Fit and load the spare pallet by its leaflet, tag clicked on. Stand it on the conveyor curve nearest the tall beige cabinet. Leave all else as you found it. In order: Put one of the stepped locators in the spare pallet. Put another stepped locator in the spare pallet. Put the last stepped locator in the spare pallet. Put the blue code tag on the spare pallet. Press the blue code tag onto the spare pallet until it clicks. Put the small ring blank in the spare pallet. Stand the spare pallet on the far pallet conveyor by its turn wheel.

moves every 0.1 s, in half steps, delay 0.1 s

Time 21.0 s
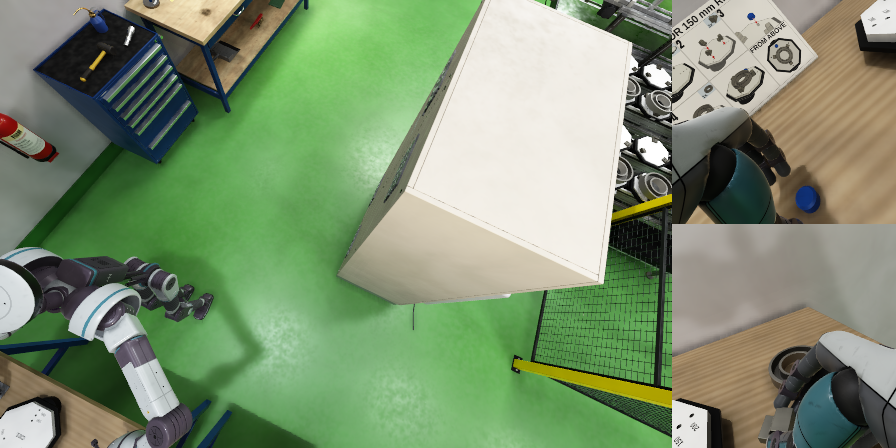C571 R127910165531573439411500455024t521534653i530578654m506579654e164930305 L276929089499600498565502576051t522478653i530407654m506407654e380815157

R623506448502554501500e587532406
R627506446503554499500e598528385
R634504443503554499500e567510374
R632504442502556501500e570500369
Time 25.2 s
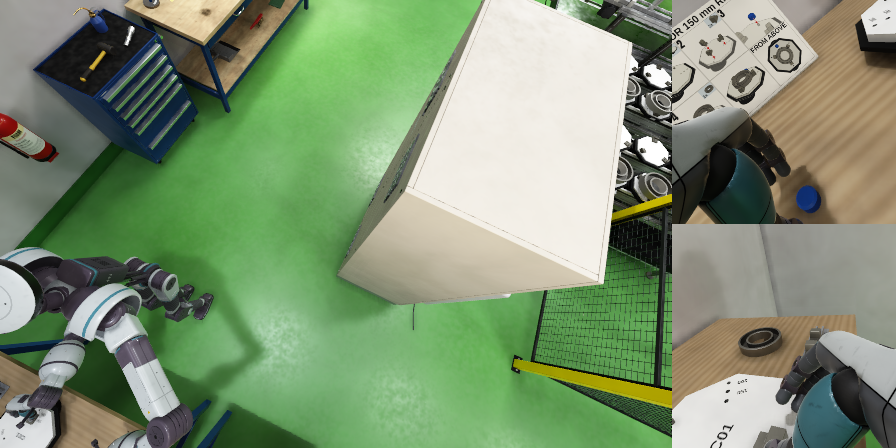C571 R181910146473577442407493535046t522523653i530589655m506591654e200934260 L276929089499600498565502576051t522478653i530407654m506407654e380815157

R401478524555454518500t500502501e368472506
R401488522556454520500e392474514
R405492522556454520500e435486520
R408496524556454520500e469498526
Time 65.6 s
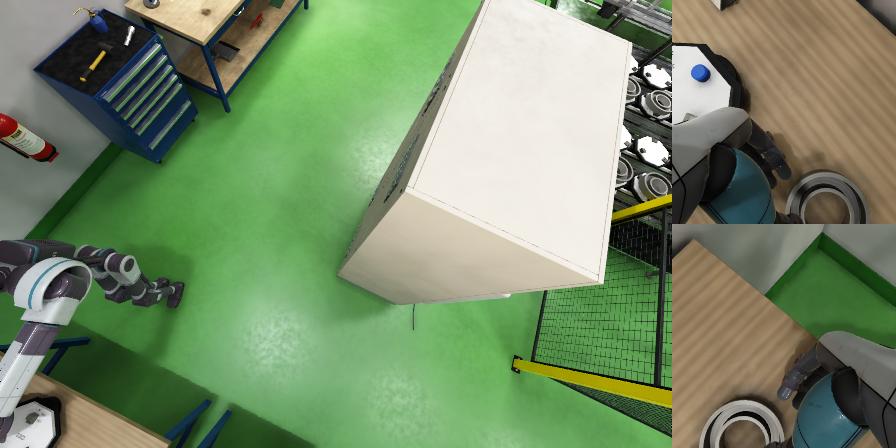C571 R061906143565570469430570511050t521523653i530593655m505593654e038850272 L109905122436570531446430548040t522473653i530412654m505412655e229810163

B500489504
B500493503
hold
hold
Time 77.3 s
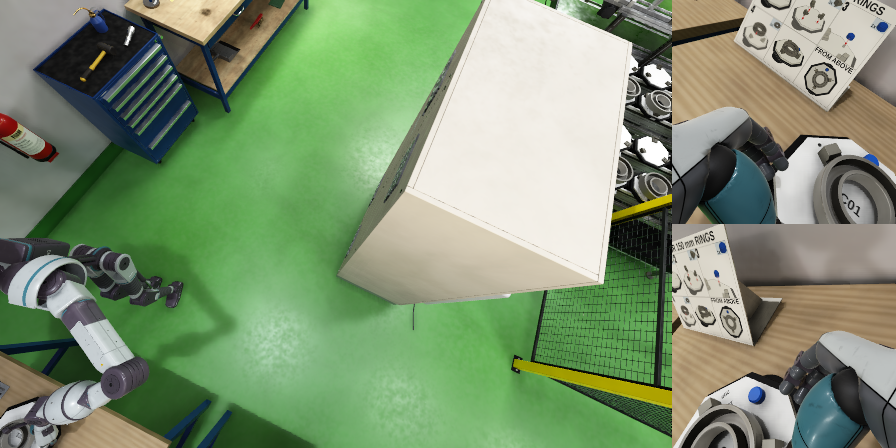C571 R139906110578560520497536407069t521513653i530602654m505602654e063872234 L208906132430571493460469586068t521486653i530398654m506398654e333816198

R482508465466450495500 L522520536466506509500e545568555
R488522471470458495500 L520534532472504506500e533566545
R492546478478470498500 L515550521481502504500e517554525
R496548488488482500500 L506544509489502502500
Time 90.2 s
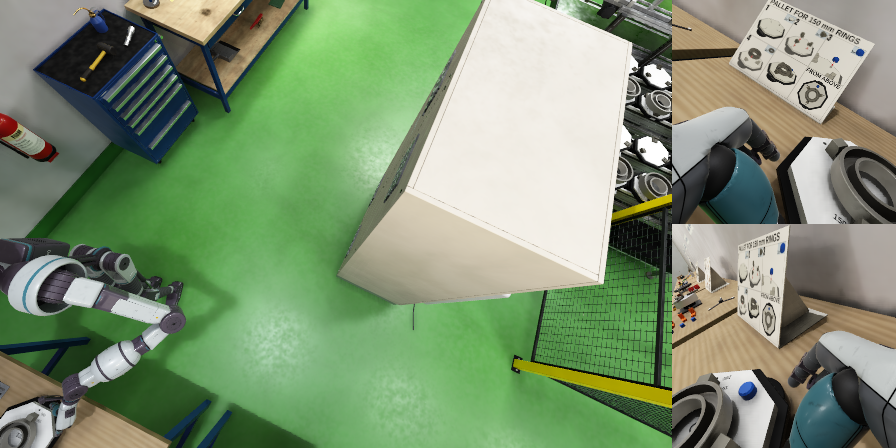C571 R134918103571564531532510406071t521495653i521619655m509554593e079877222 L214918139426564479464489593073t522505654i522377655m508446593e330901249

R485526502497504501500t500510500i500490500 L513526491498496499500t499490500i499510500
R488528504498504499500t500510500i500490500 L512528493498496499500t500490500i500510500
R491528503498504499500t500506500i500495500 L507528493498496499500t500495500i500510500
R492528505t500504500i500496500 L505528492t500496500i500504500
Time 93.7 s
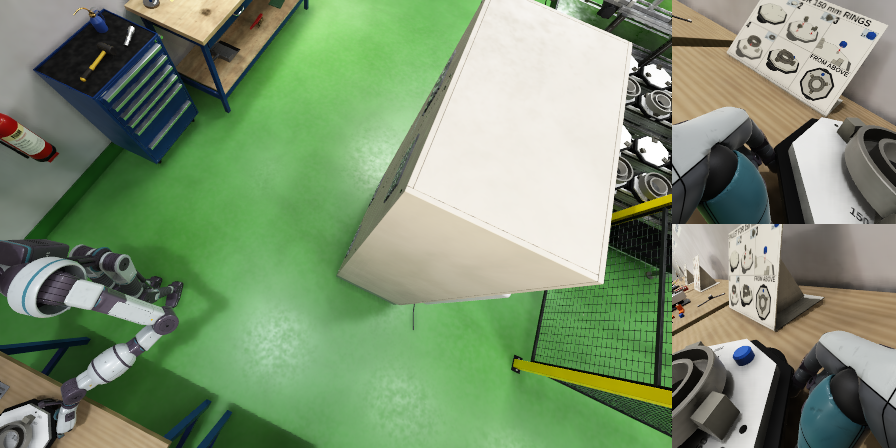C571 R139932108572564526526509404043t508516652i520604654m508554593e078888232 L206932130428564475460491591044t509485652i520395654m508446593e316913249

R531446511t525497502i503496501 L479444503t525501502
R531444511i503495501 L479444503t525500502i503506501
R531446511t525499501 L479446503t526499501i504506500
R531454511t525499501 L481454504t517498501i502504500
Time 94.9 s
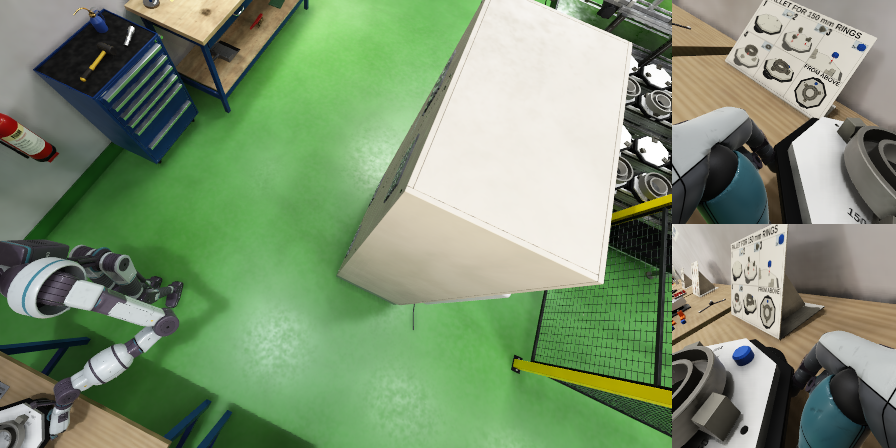C571 R139922114573564523522509403040t506518651i520604654m509554586e072886237 L205922134427564476462491592042t506482651i520394654m508446586e318911247

R508474624496512500500i501496501m500500501 L474476581497518501500t515503502m500500503e531480515
R509476622496512500500m500500503 L474474581498518499500
R509476620497512501500t515497502i501497500m500500503e433482609 L474478578498520499500t516501502i502505500
R509476620497512501500m500500503e436472607 L475480576498520499500i502506500
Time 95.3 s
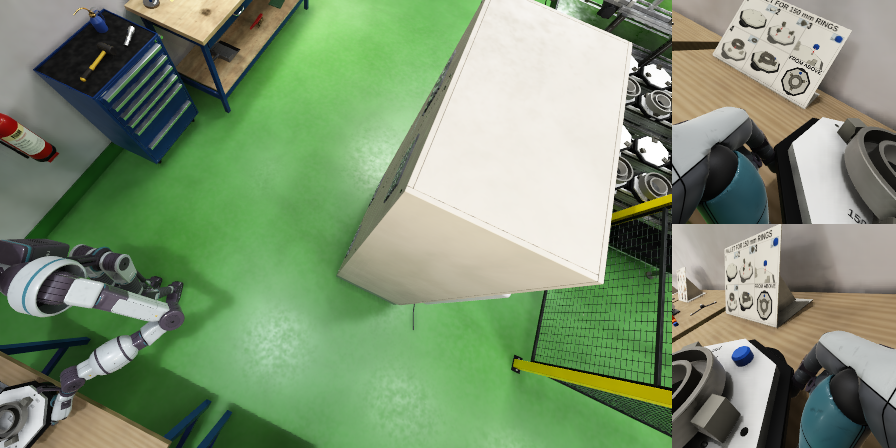C571 R135922137575565514511508401042t506517651i520604655m508554587e056888261 L203921149425564483472492596043t506483651i520395654m508446589e326907254

R512476615498510499500m500500502e445466600 L473478575500520500500m500500499
R512478607498510499500m500500502 L472478573500518500500
R516478579498506499500 L474478555497514501500i502504500
R521480542 L478482531t515502502m500500501
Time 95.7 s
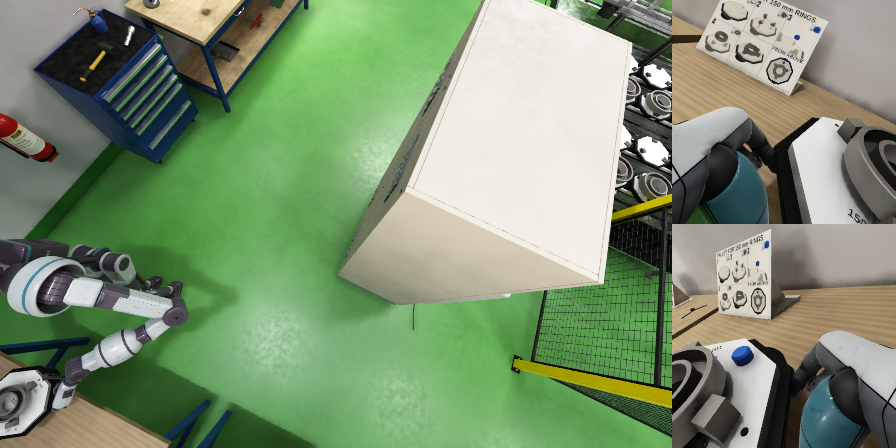C571 R133921155576565507502508400041t506517651i520603654m508554590e044882283 L202921161424564490481492598042t506483651i520395654m508446588e332902259

R525482513498498499500m500500501 Li501503501
Lt516502502m500500502
L482478505
Ri501498501 L482476510500504500500 B499501502
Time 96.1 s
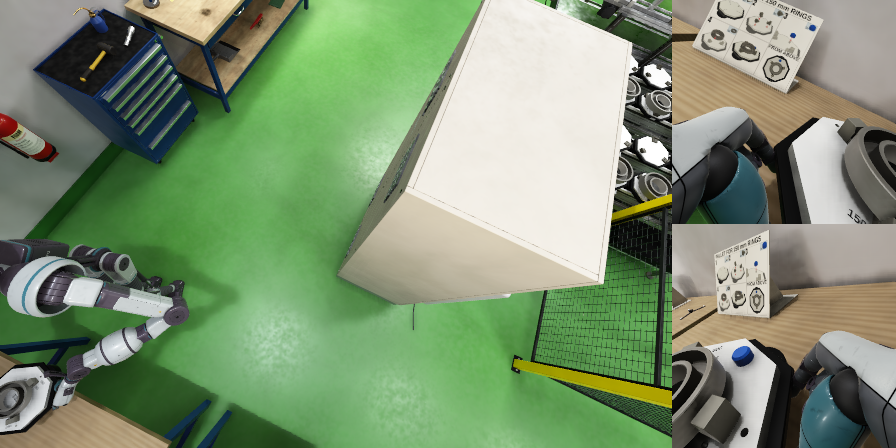C571 R132922160576564505500508400042t505517651i520604654m508554591e042880288 L201922164423564492483493598043t505483651i520395654m508446589e333901261

Lt516500502i502506500 B495504506
R526474507 Lt516499502i502507500m500500498 B489508514
Li502507500m500500497 B483512522
Rt516498502i501496500 Lt516500502i502506500m500500497 B477515530
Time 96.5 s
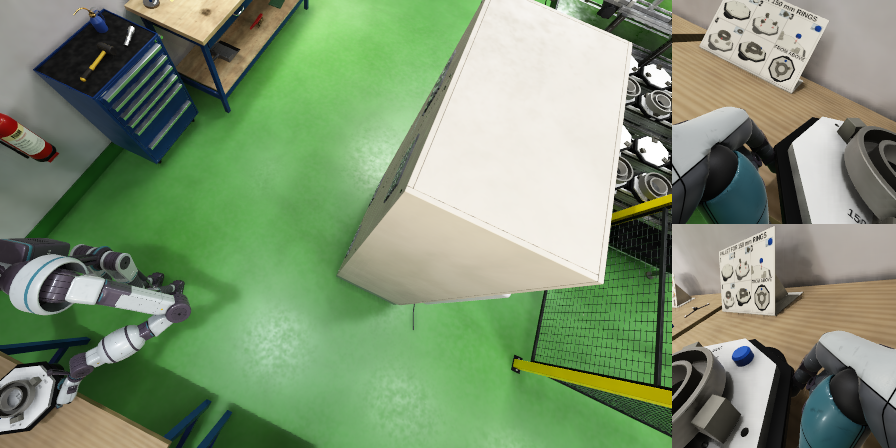C571 R138922160577564508503509400042t505517651i520605655m508554591e044880287 L207922166424564491481492598042t506483651i520395654m508446589e336901264

Rm500500499 Lt516501502i502505500 B471519537
Ri502495500 Lt516502502m500500501 B466523543
Rm500500498 Li502504501 B462526549
Ri501496500m500500499 Lm500500502 B457528555
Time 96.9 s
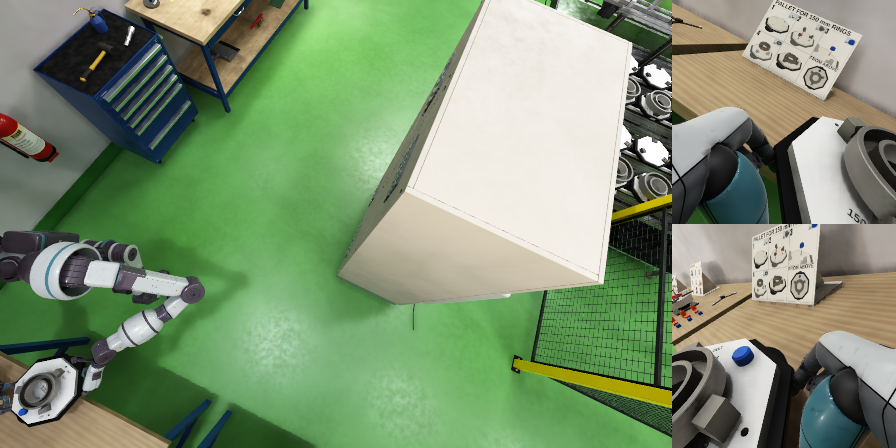C571 R161922164575564515512509401042t505517651i520605654m508554591e057880281 L229922177425564484472492596042t506483651i520396654m508446587e349901287

Lm500500502 B453530560
Rm500500501 Lt516503502i502504500 B450532564
Rt516497502i501497501 Lm500500502 B447533568
B444535571
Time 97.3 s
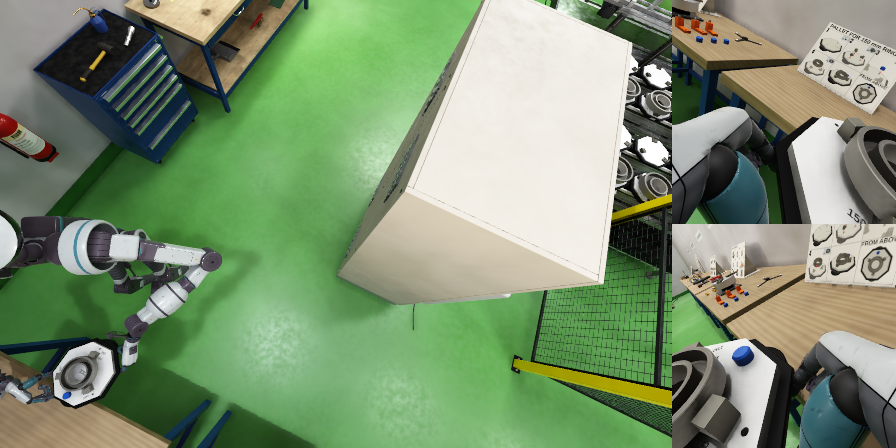C571 R201922176572564527528509404041t505517651i520604654m508554590e078880273 L265922199428564471457492590042t506483651i520395654m508446589e365901329

Rm500500501 B442536573
B442537574
B441537574
Rt516498502i502495500 Li501503501m500500501 B442536574
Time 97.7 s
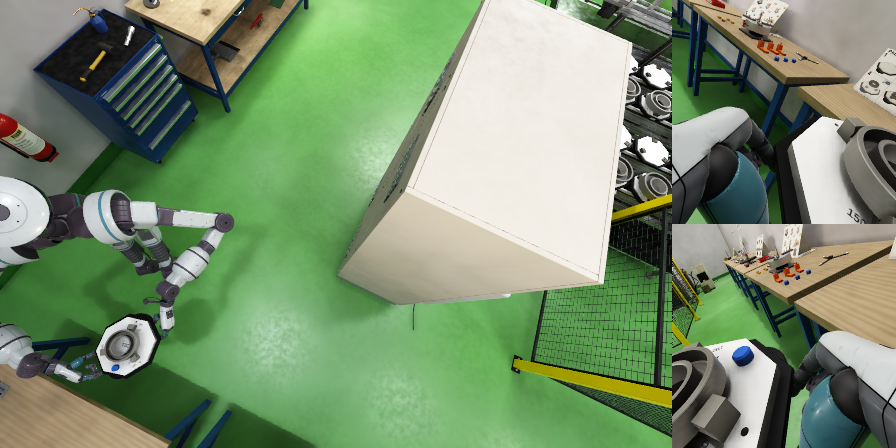C571 R246922200565564541547509412042t505517651i520605655m508554591e105880269 L304922236436564457439491579042t506483651i520395654m508446591e375901383

Rm500500499 B442536573
B444535571
B447534568
Rt516497502i501496500 Lt516502502i502505500 B450532564
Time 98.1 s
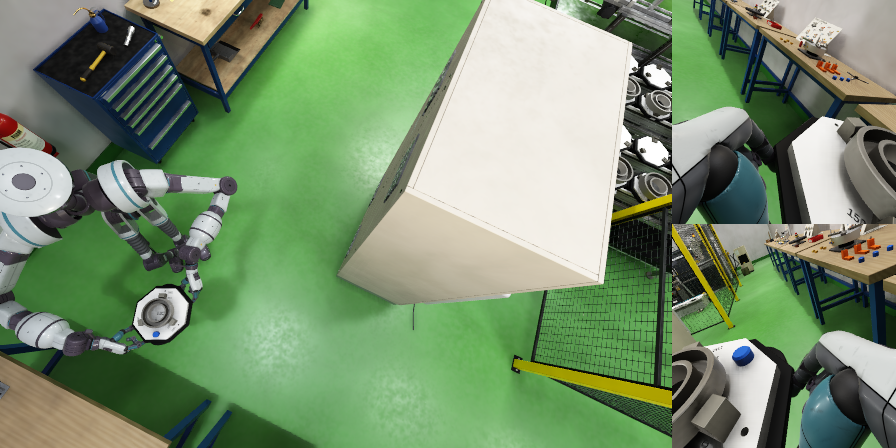C571 R285922233555564554565509424041t505517651i520605654m508554590e134880271 L335922281446564445424492564043t506483651i520394654m508446592e374901439

Lm500500499 B453530560
Ri501497500 Li502505500m500500498 B457528555
Rm500500501 B462525549
B466522543
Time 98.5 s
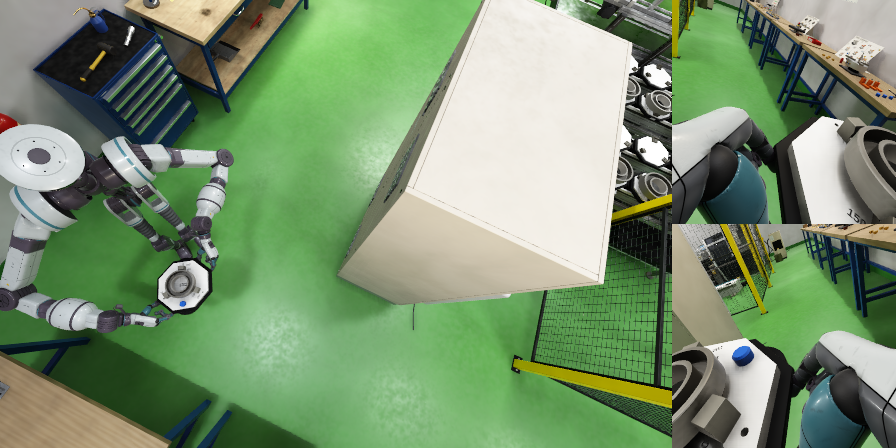C571 R315921270543564563578508438041t505517651i520604654m508554590e156880278 L354921327458563435413492549042t505483651i520395654m508446590e363901485

Ri501497501 L481478485 B471519537
Lt516503502m500500501 B477516530
Li501503501 B484512522
B489508514
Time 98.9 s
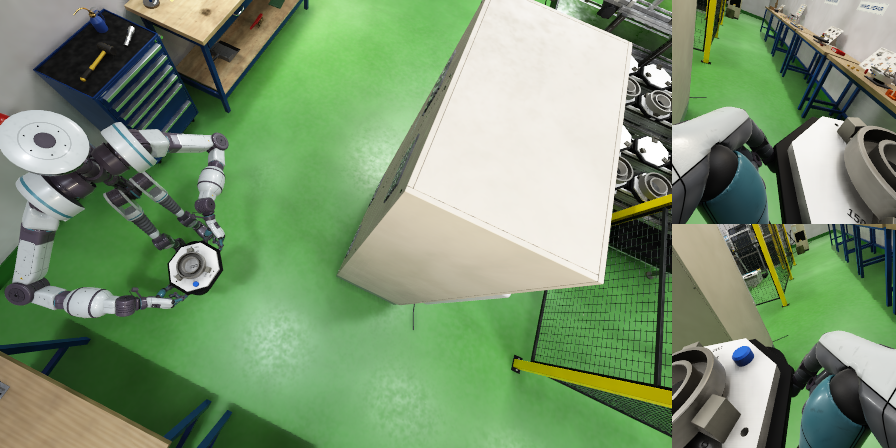C571 R326921290537564567583508446042t505517651i520605654m508554591e170880283 L360921350464563432409492540042t505483651i520395654m508446590e352901512

B495503507
hold
Lt516501502i502506500
Lm500500499
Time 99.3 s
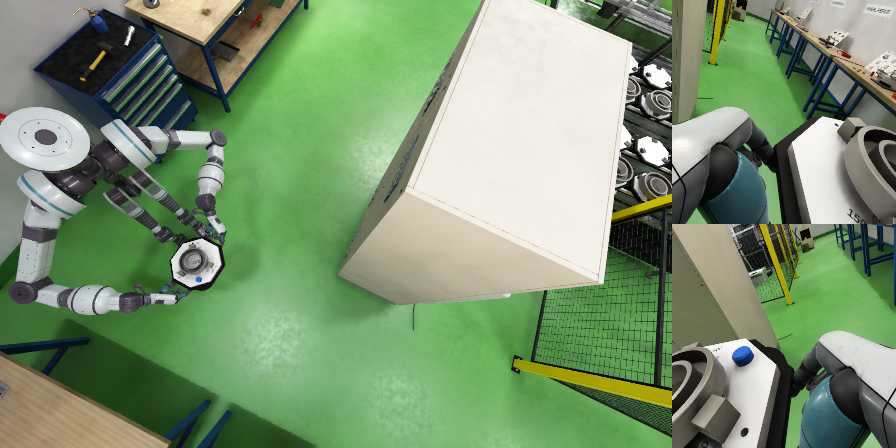C571 R329922295536564568585508448042t505517651i520605654m508554591e173880285 L361921356466563431408492538043t505483651i520394654m508446591e349901519

Lm500500498
hold
Li502504501
Lt516502502i501504501
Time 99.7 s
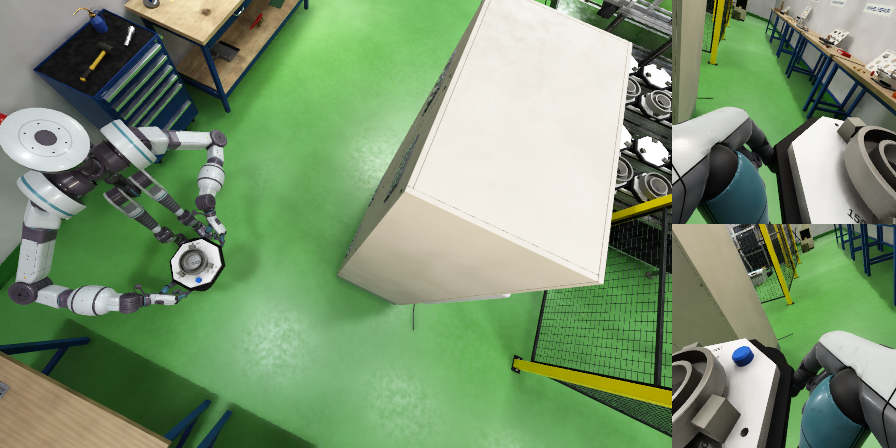C571 R329922294536564568585508448042t505517651i520605654m508554591e173880285 L361922355466564431408492538042t505483651i520395654m508446589e349901518

Lm500500501
hold
Lt516501502i502506500
Lt516499502i502507500m500500499 B501500501
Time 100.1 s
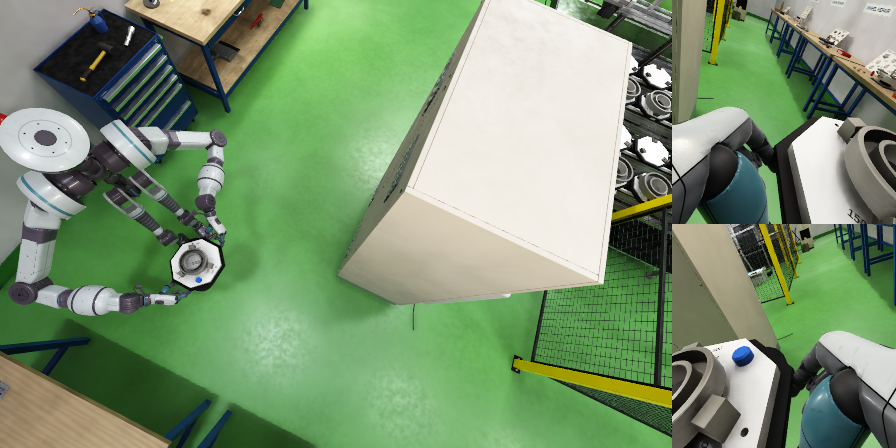C571 R329922294536564568585508448042t505517651i520605654m508554591e173880285 L361922355466564431408492538043t505483651i520394654m508446589e349901518

Lm500500498 B504502505
Lt516500502i502505500m500500497 B508505511
Lt516501502m500500499 B513509517
Li501504500 B519512524
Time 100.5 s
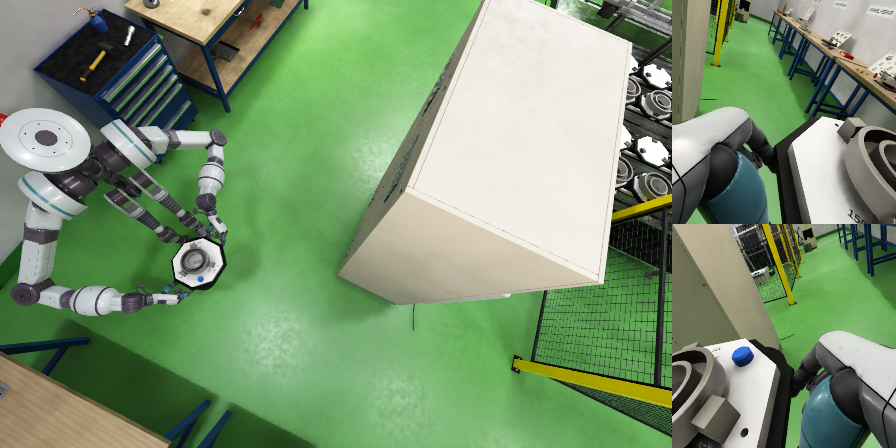C571 R333921296535564568586508449042t505517651i520604655m508554591e176880284 L364921357467564430407492536042t505483651i520396654m508446587e350901519

Lt516502502i501503501m500500501 B524515531
Lm500500502 B529518537
Lm500500502 B533521543
Lm500500502 B538524549
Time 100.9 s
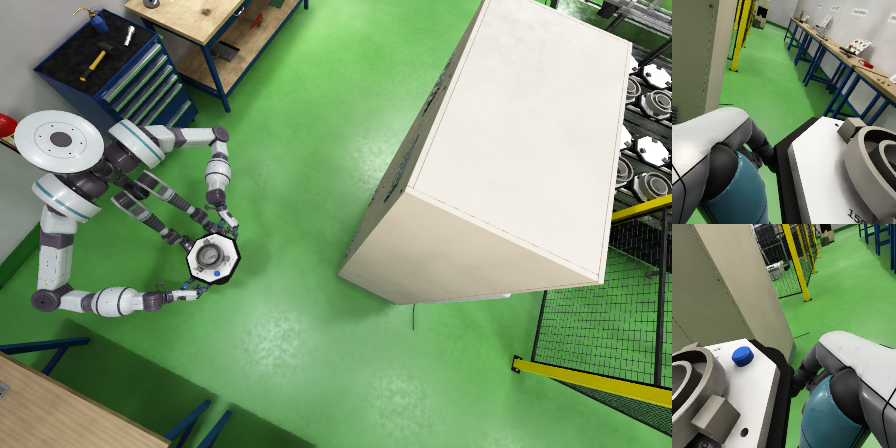C571 R357922302528564571590508457042t505517651i520604655m508554591e199880277 L382921366474564427404492527043t505483651i520395654m508446589e352901526

Lt516501502 B541527554
Li502505500 B545530559
Lm500500499 B548532564
B552534569
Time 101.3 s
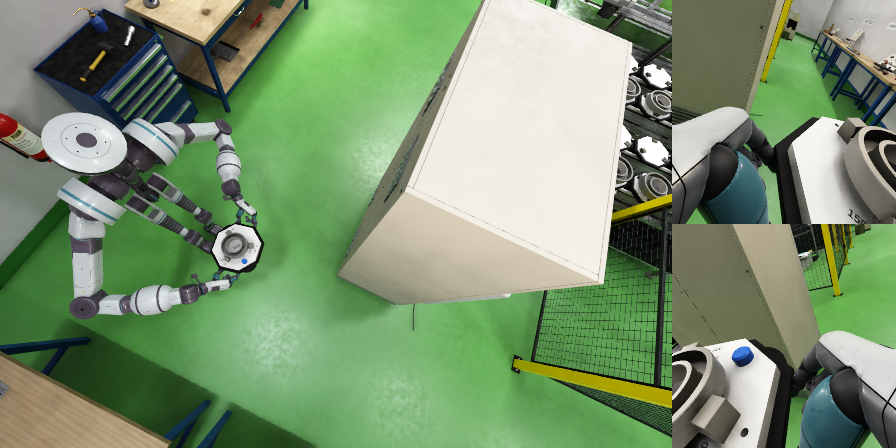C571 R396922319516564575596508472042t505517651i520604655m508554591e241880269 L411921386486564424401492512042t505483651i520395654m508446590e355901538

B554537572
B557539575
Lt516502502i501503500 B559541578
Lm500500501 B561542581
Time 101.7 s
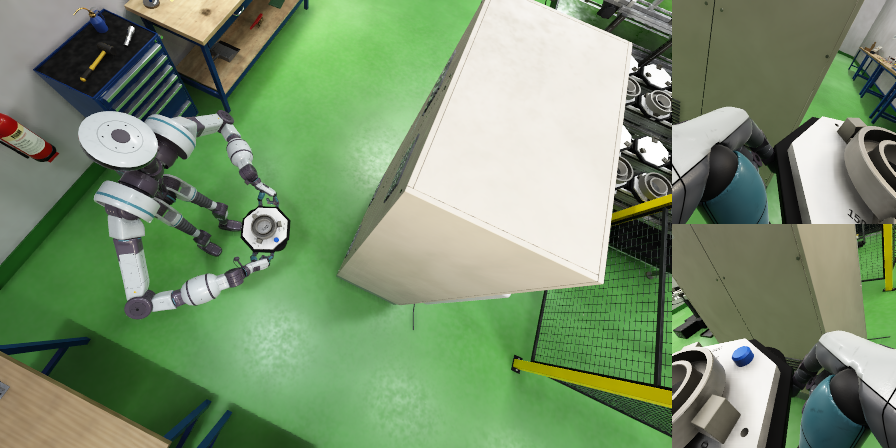C571 R436922345502564577599508490042t505517651i520605655m508554591e300880268 L439921413500564423401492494042t506483651i520396654m508446589e357901555

B562543583
Li501503501 B563544585
Lm500500501 B564544586
B564545586
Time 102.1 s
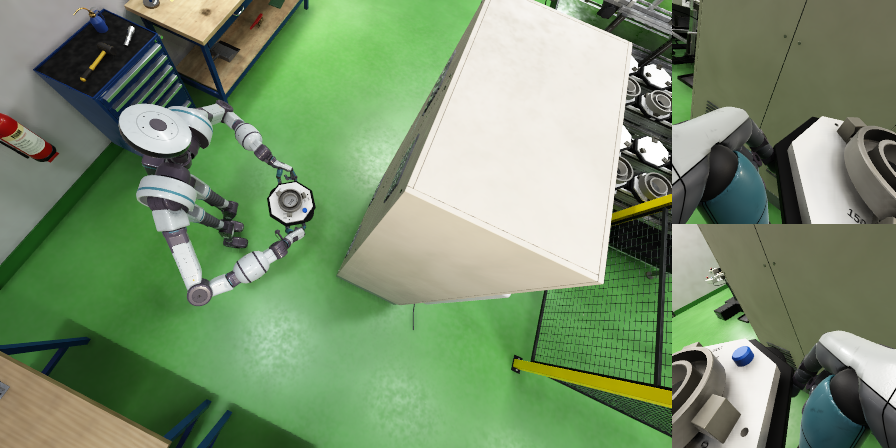C571 R481922389484564575599508514042t505517651i520605654m508554591e366880282 L467922457517564425405492471042t506483651i520395654m508446590e354901575

Lm500500501 B564545586
Lt516501502i502505500 B564544585
Li502506500m500500499 B563543584
Lm500500498 B561543582
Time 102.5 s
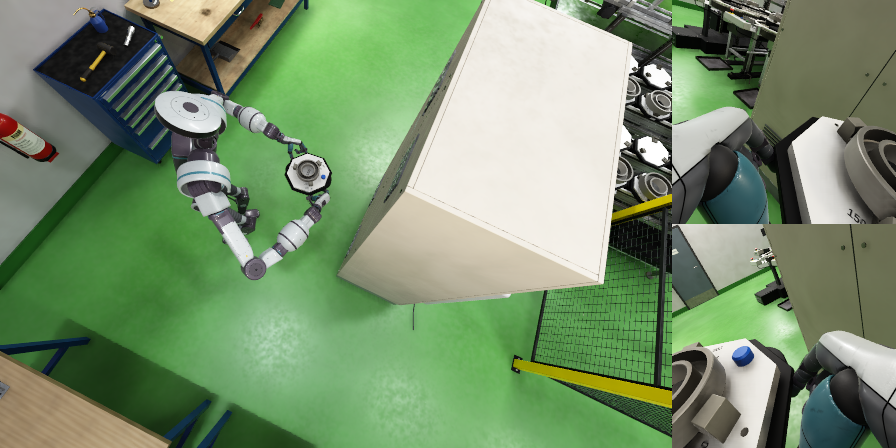C571 R518922453464564568591509540042t505517651i520605654m508554591e430880314 L486922514537564433417491446042t506483651i520395654m508446591e346901594

B560542580
Lt516502502i502504500 B558540578
B556538575
Lm500500501 B553536571
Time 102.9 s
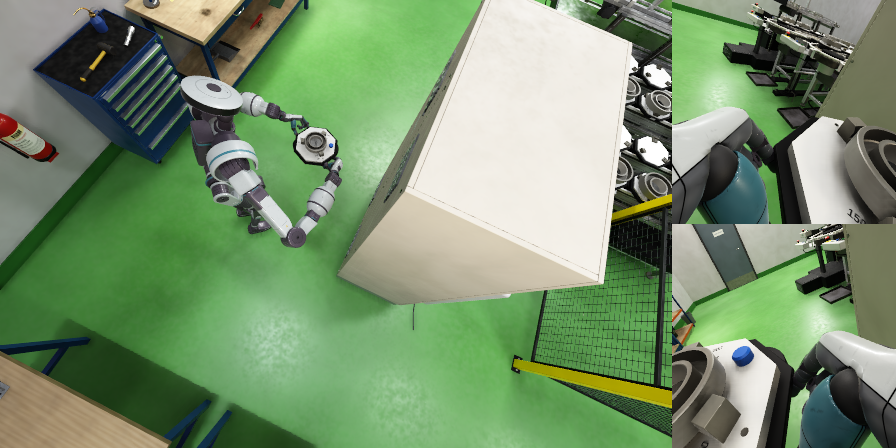C571 R534922511450564558580509560042t505517651i520605654m508554591e480880356 L489922563552564443431491428042t506483651i520395654m508446589e334901610

Lt516503502i501503501 B550533566
B547531562
Lm500500501 B544528558
B540526552
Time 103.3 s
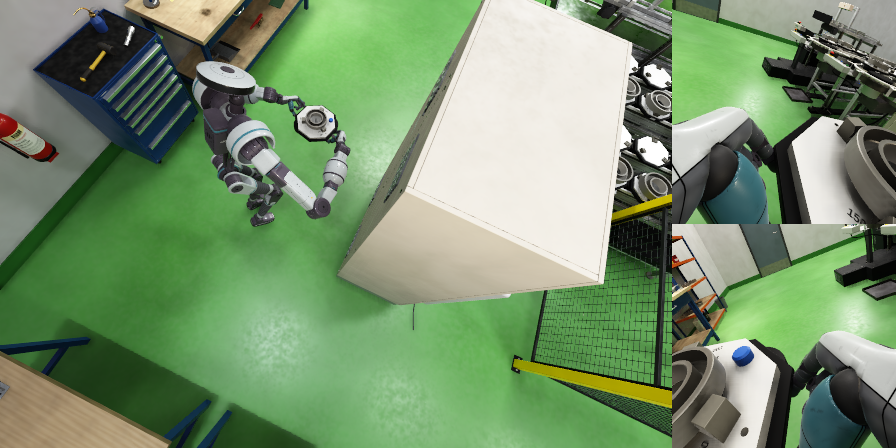C571 R537922561440564547567509574042t506517651i520605654m508554591e514880400 L483922604562564453446491416042t506483651i520394654m508446590e322901621

Lm500500501 B536523546
B531520541
B527517535
B522513529
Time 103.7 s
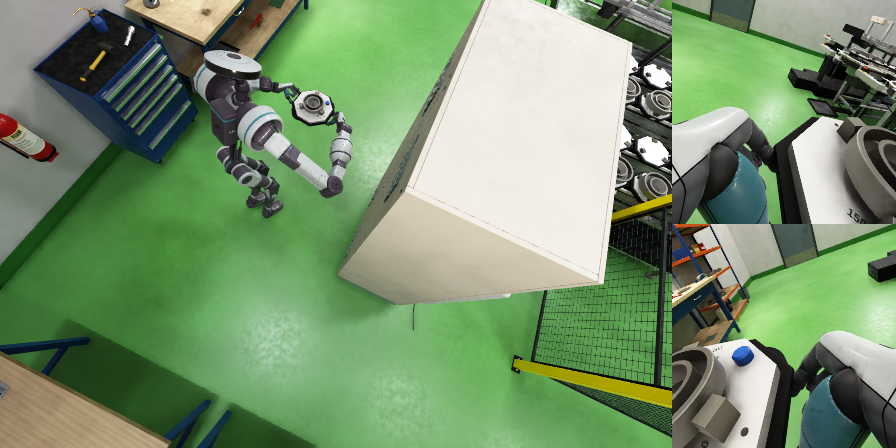C571 R534922595434564539557509582042t506517651i520605654m508554591e533880435 L475922631567564462457491410042t506483651i520394654m508446591e312901627

B517510522
Lm500500501 B512507515
B507504508
hold
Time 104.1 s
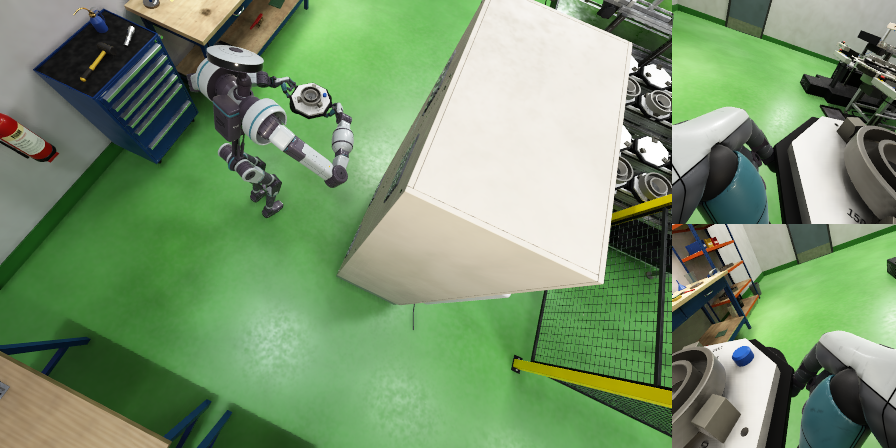C571 R531922610432564535552509585042t505517651i520605654m508554591e541880453 L470922642569563466462491408042t506483651i520394654m508446591e307901629

B503502499
B506504497
B511507496
B516510496
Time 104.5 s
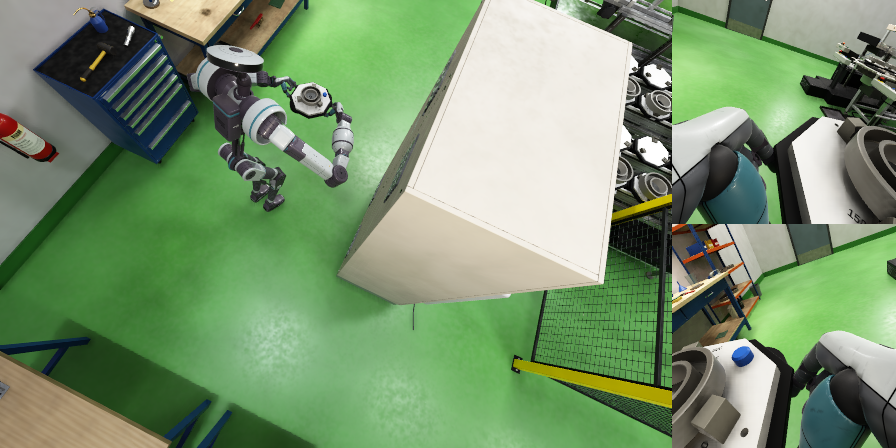C571 R531921610432564536552508585042t505517651i520604655m508554591e541880455 L470921643569564466462492408043t506483651i520395654m508446592e307901631

B520513494
B524515493
B528517491
B531519490
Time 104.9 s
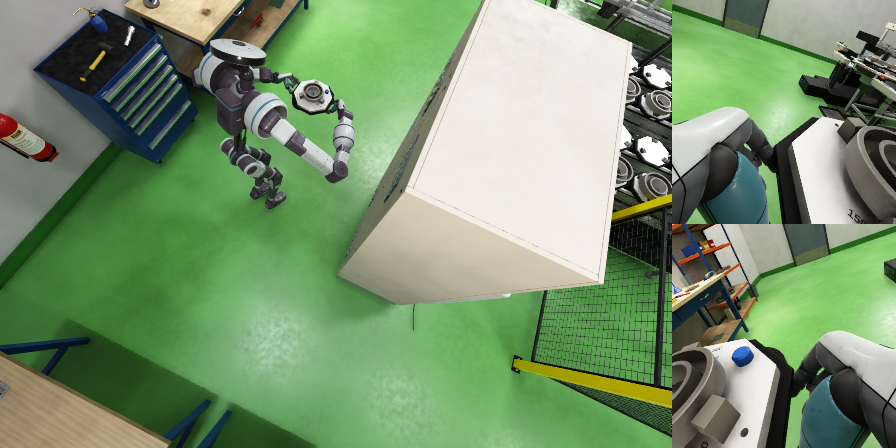C571 R535922619433564537554508584042t505517651i520604655m508554591e542880461 L475921652569564465461492408043t505483651i520395654m508446592e311901641

B534521488
B538523488
B541525487
B545527486
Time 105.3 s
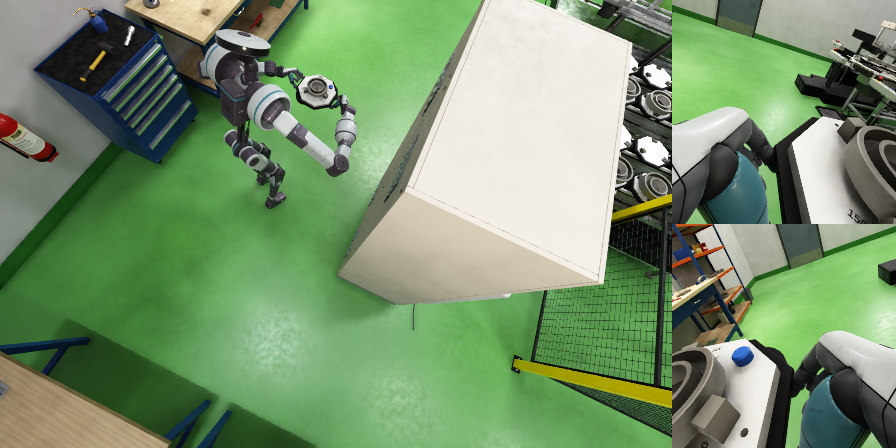C571 R541922629434564539556508582042t505517651i520604655m508554591e543880473 L482921664568564463458492410043t506483651i520395654m508446592e318901660

B548529484
B551531483
B553532482
B555534482
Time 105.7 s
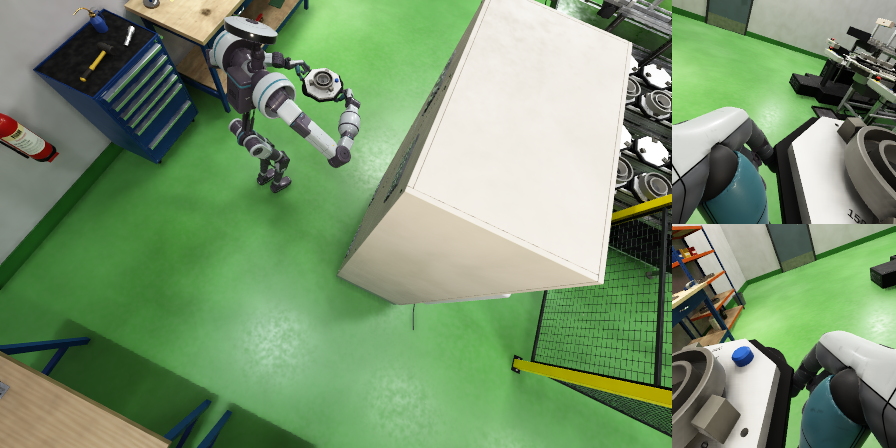C571 R552922647436564542560508579042t505517651i520604655m508554591e546880488 L495921685566564459453492412043t506483651i520395654m508446592e330901685

B558535481
B560536480
B562537480
B564539480
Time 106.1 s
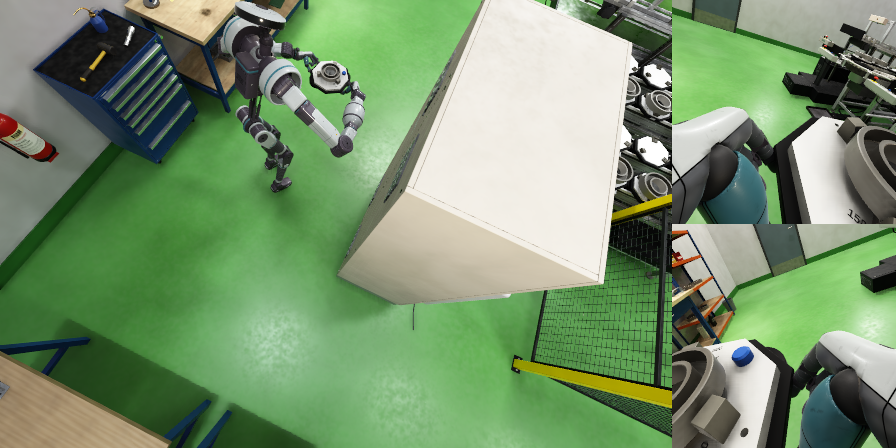C571 R565921666438564546565508576042t505517651i520604655m508554591e551880507 L510921707563564456449492415043t506483651i520395654m508446592e345901716

B565539479
B566540478
B567540478
B568541478
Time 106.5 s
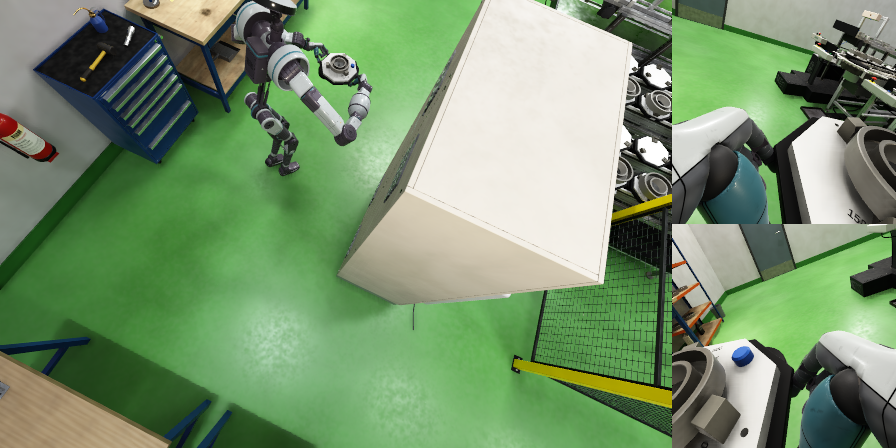C571 R581922686441564549569508572042t505517651i520604655m508554591e557880529 L528921731560564452443492418043t506483651i520395654m508446592e364901749

B569541478
B569541477
B568541477
B568541478
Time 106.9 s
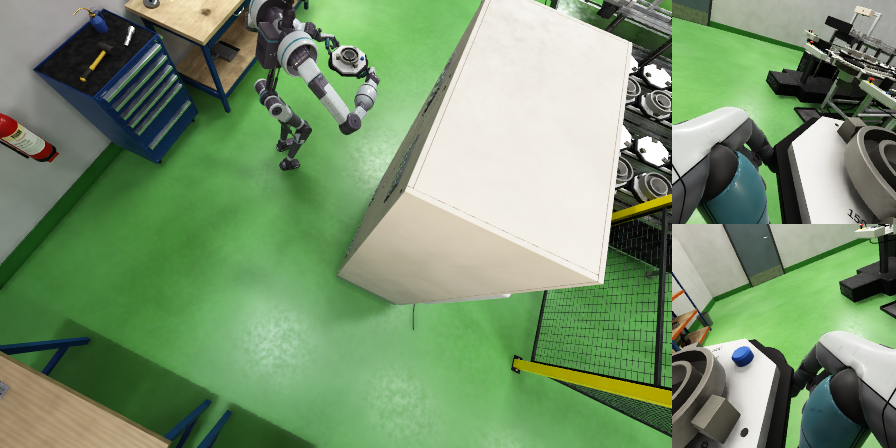C571 R599922706445564553574508567042t505517651i520604655m508554591e565880551 L549922754557564448438492422043t506483651i520395654m508446592e387901783

B567540479
B567540479
B565539478
B564539479
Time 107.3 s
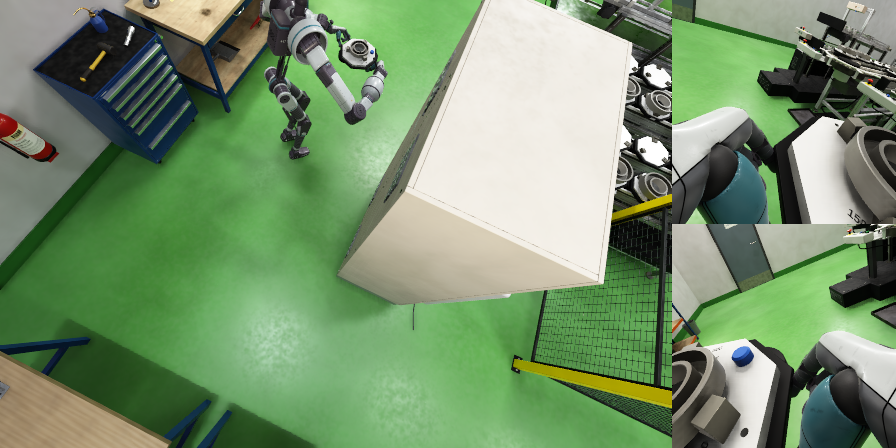C571 R618922725448564556578508563042t505517651i520604655m508554591e574880572 L571921776554564445434492426043t506483651i520395654m508446592e411901815

B563538479
B561537480
B559535481
B556534482
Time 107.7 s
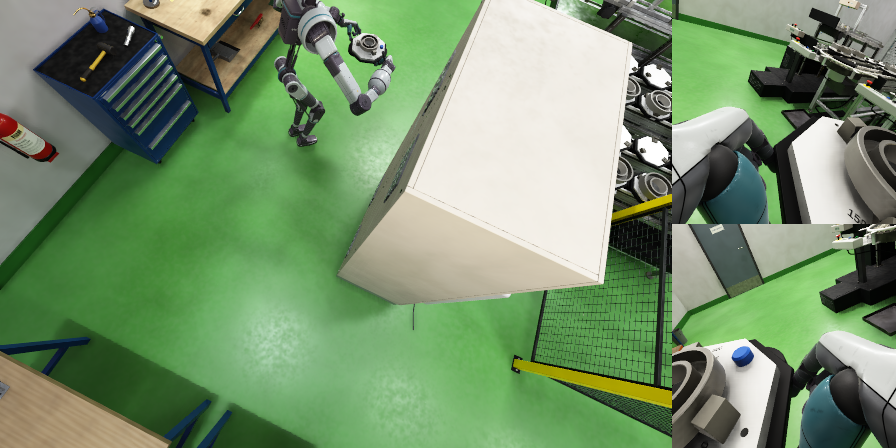C571 R634922739451564559581508558042t505517651i520604655m508554591e583880591 L590922792551564442430492429043t506483651i520395654m508446592e435901843

B554532482
B551531483
B548529484
B545528485
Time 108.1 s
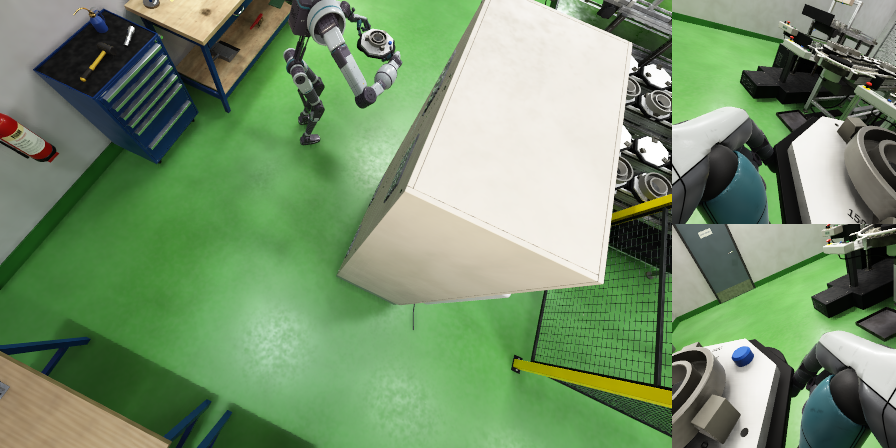C571 R653922754454564561584508554042t505517651i520605655m508554591e593880607 L612922809547564439426492433043t506483651i520395654m508446592e458901866

B542526486
B539524488
B535522489
R482476517 B532519490
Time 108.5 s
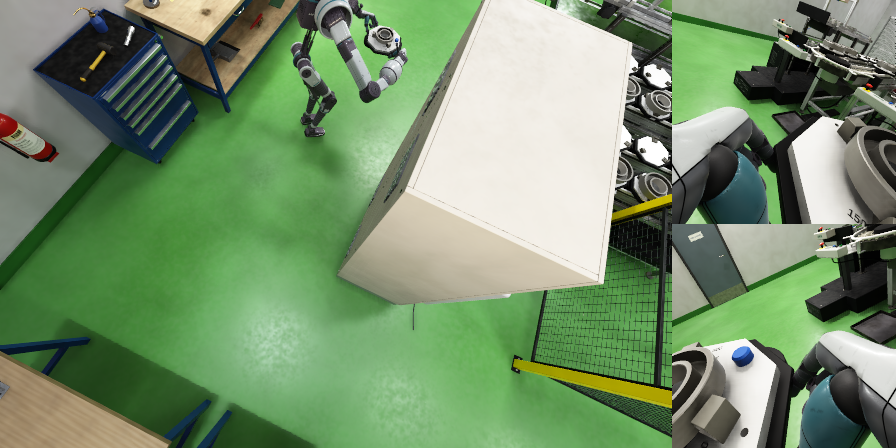C571 R666922763457564563586508550042t505517651i520605655m508554591e601880619 L628922820545564437423492436043t506483651i520395654m508446592e476901884

B528517491
B524515492
B520513493
B516510494
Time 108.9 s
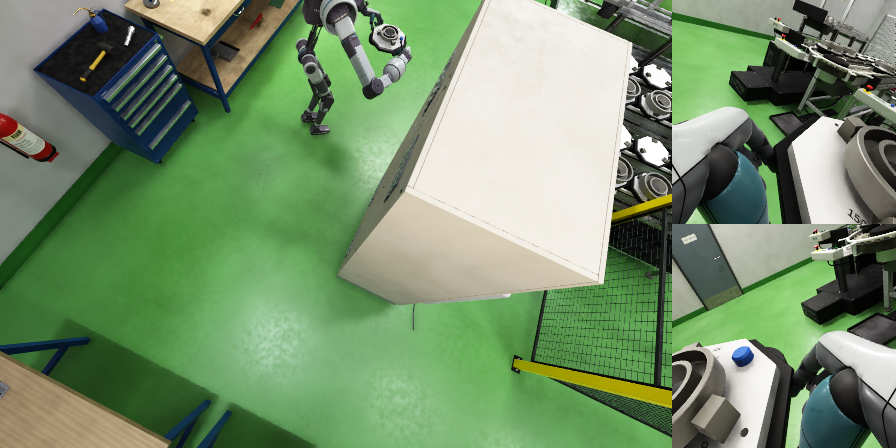C571 R675922769458564564587508548042t505517651i520605655m508554591e606880627 L638922827543564436422492438043t506483651i520395654m508446592e489901896

B512507496
B508505497
hold
hold
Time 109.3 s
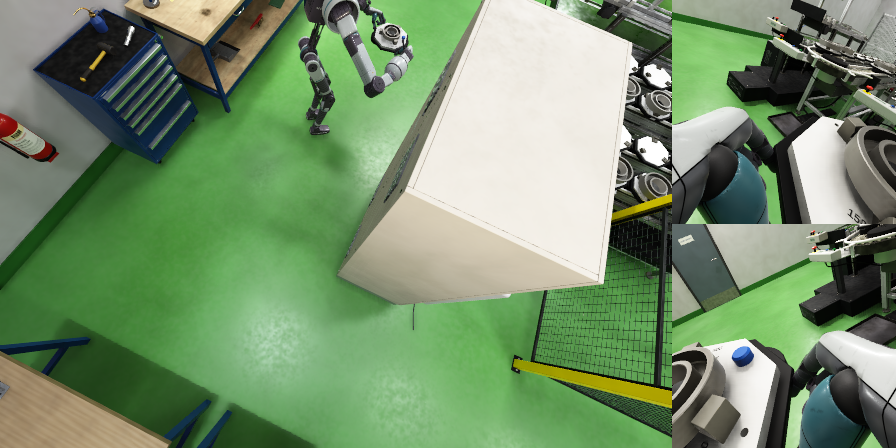C571 R679922771459564565588508547042t505517651i520605655m508554591e609880631 L642922830543564436421492439043t506483651i520395654m508446592e495901901

hold
hold
hold
hold
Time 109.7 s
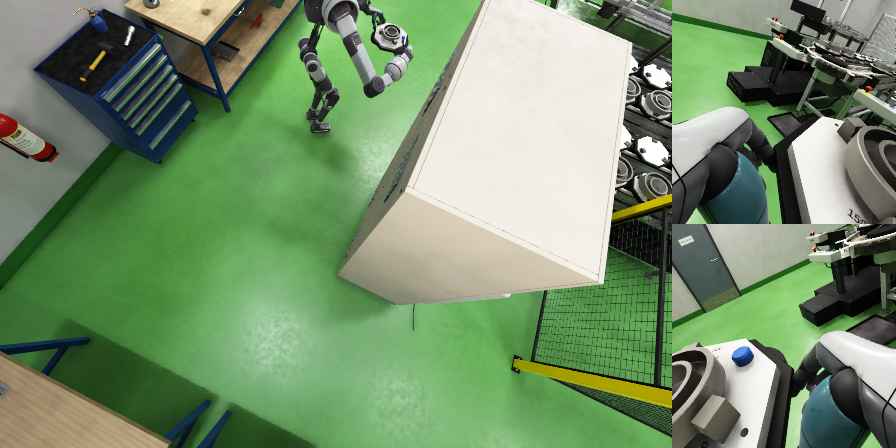C571 R678921771459564565588508547042t505517651i520604655m508554591e609880631 L642921829543564436421492439043t506483651i520395654m508446592e495901901

hold
B503501498
B508503494
B513504490
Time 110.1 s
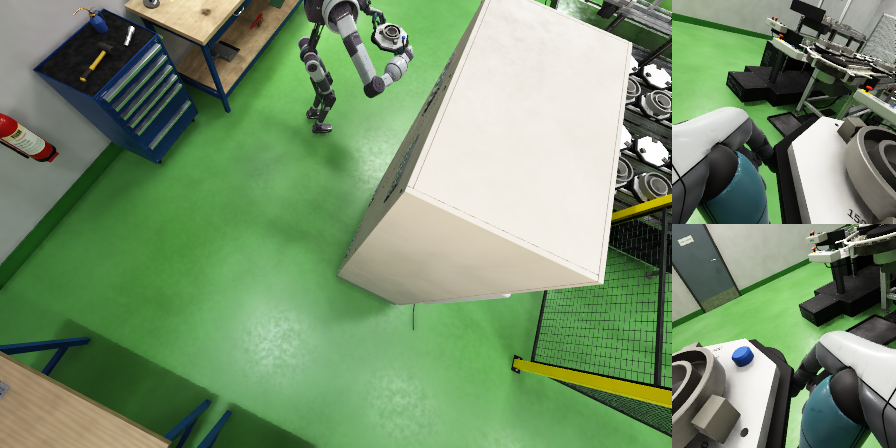C571 R679921771459564565588508547042t505517651i520604655m508554591e609880631 L643921829543564436421492439043t505483651i520395654m508446592e496901901

B519506487
B524508484
B529510481
B534511477
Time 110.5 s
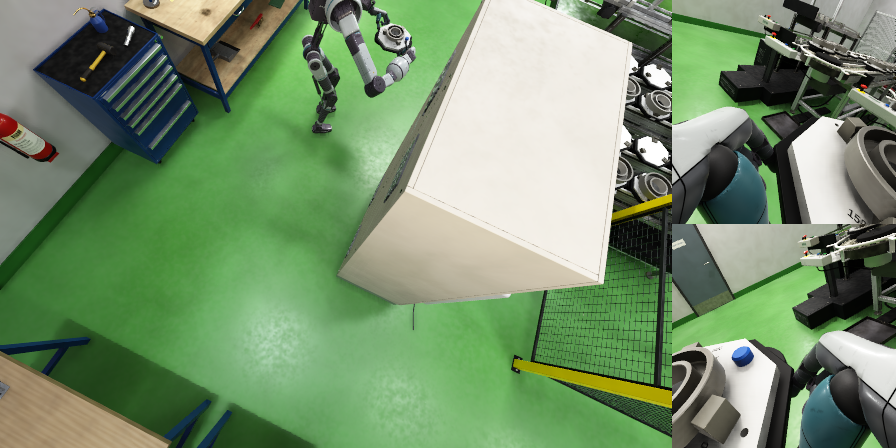C571 R687922769462564567590508543042t505517651i520604655m508554591e610880632 L653921829540564434419492443043t506483651i520395654m508446592e507901906

B539512474
B543513470
B547514467
B551515465
